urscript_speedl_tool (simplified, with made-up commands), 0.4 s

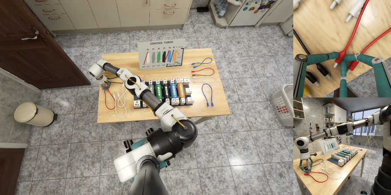R -366 1110 520, 0 100 0, -89 0 -46, 8, tips 0 -15 199, 4 7 197, -5 7 197. Base. Camera 1121, 0 93 36, 100 0 0

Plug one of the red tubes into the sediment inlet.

speedl(in_tool([0.000, 0.000, -0.118, 0.00, 0.00, -0.01]), a=5)
rq_move(255)
set_thumb([0.000, 0.000, 0.000])
set_index([0.000, 0.000, 0.000])
set_middle([0.000, 0.000, 0.000])
set_base([0.000, 0.000, 0.000])
